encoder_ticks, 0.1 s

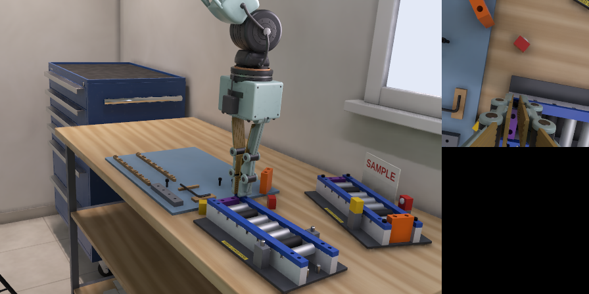R joints 13 67 65 0 48 165, 997 -217 78, -1 0 -100, 4 -100 0, 9. Torso joints 264. Base. Camera 421 -951 429, 55 79 -27, 83 -56 6
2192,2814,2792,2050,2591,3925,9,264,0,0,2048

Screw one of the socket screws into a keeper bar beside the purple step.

2192,2812,2797,2050,2584,3968,24,264,0,0,2048
